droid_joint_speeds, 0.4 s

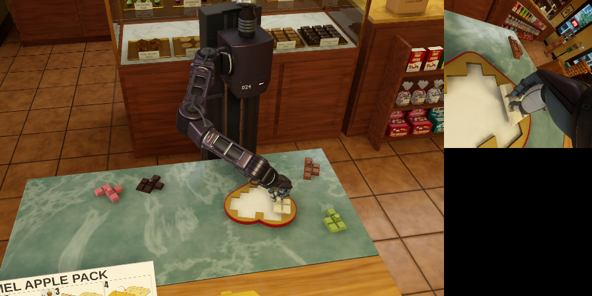R joints 85 36 -99 70 126 -63 -80, 545 -109 44, 6 1 -100, -17 99 0, 10, tips 12 27 105, 20 48 105, 6 52 106, -9 36 47, -18 35 43. Torso joints 647. Camera 1318 -620 1007, -71 29 -64, 38 93 0

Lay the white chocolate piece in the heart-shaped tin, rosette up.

[-0.04, -0.01, 0.01, -0.02, -0.01, 0.02, -0.02, 1.00, 0.000, 0.000, 0.000, 0.000, 0.000, 0.000, 0.000, 0.000, 0.000, 0.000, 0.000, 0.000, 0.000, 0.000, 0.000, 0.000]
